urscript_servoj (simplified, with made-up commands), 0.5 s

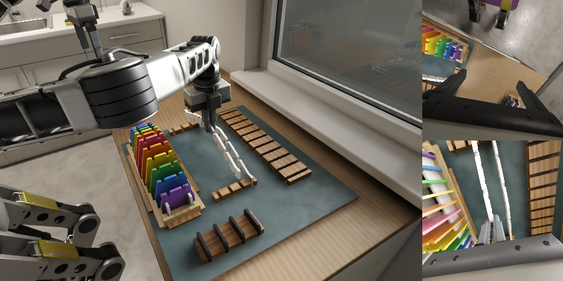R joints 104 41 -111 77 -77 82 -45, 530 -268 126, 0 0 -100, 98 -22 0, 5. L joints 120 32 -93 101 -62 98 -110, 391 104 294, 0 0 -100, 0 100 0, 110. Torso joints 348. Base. Camera 179 -729 528, 48 63 -61, 77 -64 -5
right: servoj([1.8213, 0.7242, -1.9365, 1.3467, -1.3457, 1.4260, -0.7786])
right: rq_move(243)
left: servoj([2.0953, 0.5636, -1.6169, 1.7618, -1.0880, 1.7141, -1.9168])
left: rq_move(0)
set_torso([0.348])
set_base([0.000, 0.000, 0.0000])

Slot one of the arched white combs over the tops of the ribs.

right: servoj([1.9996, 0.9157, -1.9336, 1.8007, -1.3201, 1.4979, -0.5224])
right: rq_move(254)
